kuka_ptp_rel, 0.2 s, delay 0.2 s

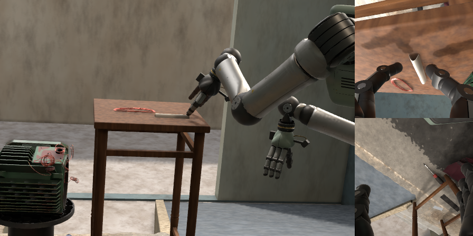R joints -15 -9 5 121 -26 -107 -72, 362 -200 473, 0 0 -100, 0 100 0, 126, tips 0 -75 145, 23 74 147, 0 74 147, -23 74 147. L joints 44 -7 -40 78 -27 -102 3, 661 -26 659, 48 22 -85, -48 88 -5, 33, tips 0 26 145, 23 -103 129, 0 -24 146, -23 -103 129. Torso joints 467. Camera -406 1581 1064, 56 -80 -22, -81 -59 8

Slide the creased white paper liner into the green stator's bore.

L: PTP_REL {A1 0.28, A2 0.30, A3 -0.77, A4 -0.35, A5 0.13, A6 0.39, A7 0.44}
L: GRIP(32.8)
